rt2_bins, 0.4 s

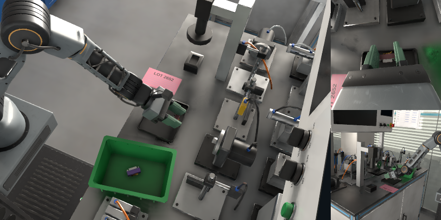R 301 -496 906, 6 -88 -47, -100 -8 1, 38. Camera -205 -614 1769, 51 16 -85, 39 -92 6

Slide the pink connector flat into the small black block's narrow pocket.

0 162 144 158 113 126 133 179
